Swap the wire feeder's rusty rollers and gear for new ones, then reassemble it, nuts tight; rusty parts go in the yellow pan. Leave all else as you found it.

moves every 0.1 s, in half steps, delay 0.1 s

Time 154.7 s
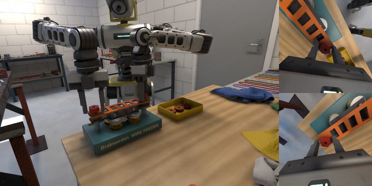C519 R461554363500600500596500529044e409490412 L501554389500600500515500599043e564507423

hold
hold
R500500500500500500460 L500500500498500501460
R500500500500500500460 L500500500498500501460
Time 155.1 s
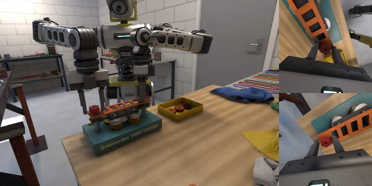C519 R461554363500600500594500534044e409490412 L501554389500600500509500600043e564507423

R500500500500500500468 L500500500500500500460
hold
R500500500500504500500 L500500500500504500500
R500500500500526500500e501488502 L500500500500524500500
R500500500500552500500 L500500500500550500500
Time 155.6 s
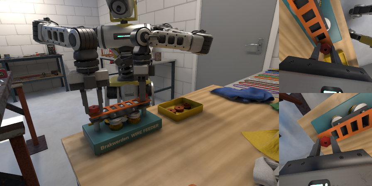C519 R461554363500600500594500533032e409490412 L501554389500600500510501599032e564507423

R500500500500580500500 L500500500500580500500
R500500500500602500500 L500500500500604500500
R500500500500614500500 L500500500500614500500e502488499
R500500500500616500500 L500500500500616500500
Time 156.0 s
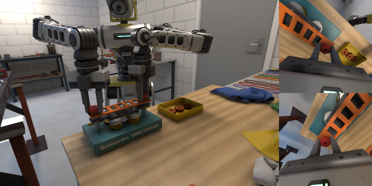C519 R461554363500600500597500478032e409488412 L501554389499600500562501579032e564507423

R500500500500616500500 L500500500500616500500
R500500500500616500500 L500500500500616500500
R498500501500616500500 L500500500500616500500
R498500501500616500500 L500500500500616500500e502488499
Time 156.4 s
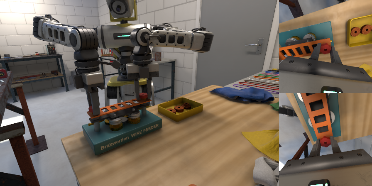C519 R461554363500600500546500411032e410487412 L501554389499600500600501504032e564505423

R498500501500618500500 L500500500500616500500
R498500501500618500500 L500500500500616500500
R498500501500616500500e504484503 L500500500500618500500
R498500501500616500500 L500500500500618500500
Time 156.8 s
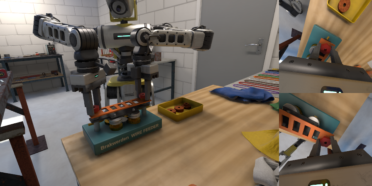C519 R461554363500600500451500413032e411484412 L501554389500600500559500419032e564503423

R499500503499616498500 L500500500500616500500e499488498
R499500503499616498500 L500500500500616500500
R499500503500616500500 L500500500500616500500
R499500503502616499500 L500500500500616500500
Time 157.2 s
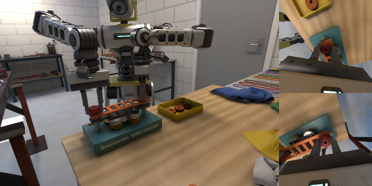C519 R461554363500600500404500471032e411483413 L501554389500600500486500401032e564502423

R499500503502616499500 L500500500500616500500
R501500502499616498500 L500500500500616500500
R501500502499616498500 L500500500500616500500e499488498
R501500502499616498500 L500500500502618499500
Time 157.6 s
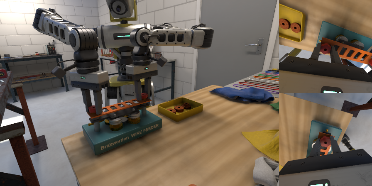C519 R461554363500600500416500554032e412481413 L501554389500600500415500447032e564502423

R501500502499616498500e506480504 L500500500502618499500
R501500502499614498500 L500500500500612500500
R501500502499592498500 L501500502500592500500
R501500502499566498500 L500500500500566500500
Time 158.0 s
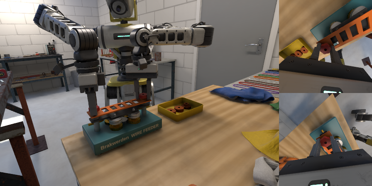C519 R461554363500600500487500599032e414478413 L501554389500600500405500530032e564500423

R500500500499536498500 L500500500500536500500
hold
hold
R500500500500500500512 L501500502500500500512
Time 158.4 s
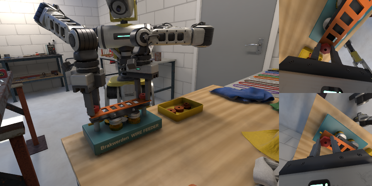C519 R461554363500600500518500598032e414477413 L501554389500600500418500558032e564500423

hold
hold
hold
R500500500497496499500 L499500498500496500500
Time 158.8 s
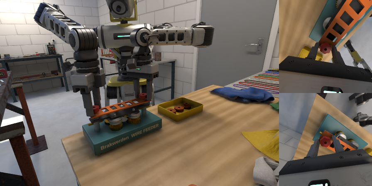C519 R461554363500600500518500598044e415477413 L501554389500600500419500558044e565500423

R500500500497476499500 L500500500500476500500
R500500500500450500500 L500500500500450500500
R500500500501420502500 L500500500500420500500
R500500500500396500500 L500500500500396500500e500498500
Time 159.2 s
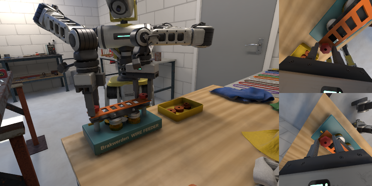C519 R461554363500600500482500598044e413478413 L501554389500600500403500525044e564501423

R500500500500386500500 L498500501500386500500
R501500502500384500500 L500500500500384500500
R502500499500384500500 L500500500502384499500
R500500500500384500500 L500500500502384499500e500500500
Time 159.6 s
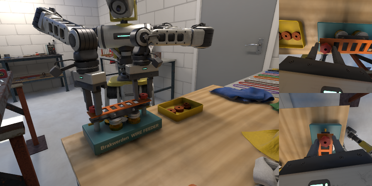C519 R461554363500600500420500559044e412480413 L501554389500600500412500452044e564501423

R500502500500384500500 L500500500500384500500
R500500500500384500500 L500500500500384500500
R500500500500384500500 L500500500500384500500
R500500500500384500500e498502501 L500500500500384500500
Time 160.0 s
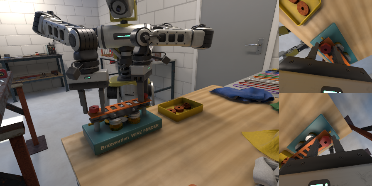C519 R461554363500600500403500477044e411483412 L501554389500600501480501402044e564502423

R500500500500384500500 L500500500500384500500
R500500500498384501500 L500500500500384500500e500500500
R500500500500384500500 L500500500500384500500
R500500500500384500500 L500500500500384500500
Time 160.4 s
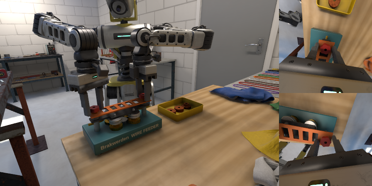C519 R461554363500600500455500410044e410485412 L501554389499600500562501422044e564503423

R500500500500384500500 L500500500500384500500
R500500500500384500500 L500500500500384500500e497504499
R500500500500384500500 L498500501500384500500
R500500500500384500500 L500500500500384500500
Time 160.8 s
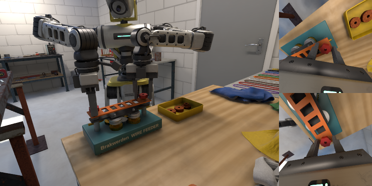C519 R461554363500600500550500413044e410487412 L501554389499600499600501508044e564505423

R500500500500384500500 L500500500500384500500e497504499
R500500500500384500500 L500500500500384500500
R500500500500384500500 L500500500500384500500
R500500500500388500500e500500500 L500500500500388500500
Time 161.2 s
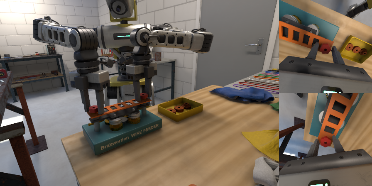C519 R461554363500600500596500472044e409489412 L501554389500600499566500575044e564506423

R500502500500408500500 L500500500500408500500
R500500500500434500500 L500500500500432500500
R500500500500464500500 L502500499500464500500
L500500500500488500500
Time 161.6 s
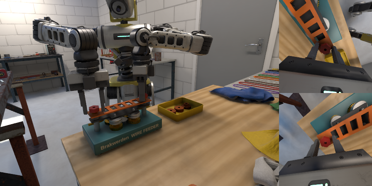C519 R461554363500600500594500533044e409489412 L501554389500600500510500600044e563508423

L500500500
hold
R500500500500500500460 L500500500500502500460
R500500500500500500460 L500500500500502500460
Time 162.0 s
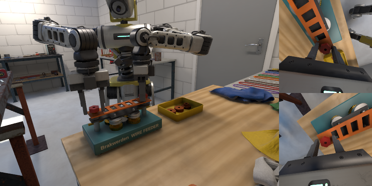C519 R461554363500600500594500534032e409489412 L501554389500600500509500600038e563508423

R500500500500500500468 L500500500500500500462
hold
R500500500500504500500 L500500500500504500500
R500500500500524500500 L500500500500524500500e502490499
R500500500500550500500 L500500500500550500500
